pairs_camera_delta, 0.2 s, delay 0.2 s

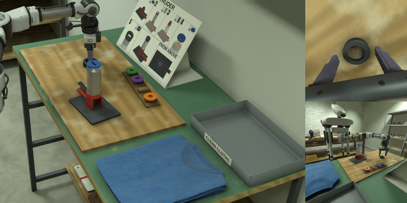R -261 -185 2125, -6 83 55, -12 -55 82, 77. Base. Camera 1087, 5 -83 -55

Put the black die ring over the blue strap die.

position x=-1 y=+19 z=+12 rotation rx=+0.3 ry=+0.2 rz=-0.2 | base forward=+0 left=+0 turn_left=+0.0
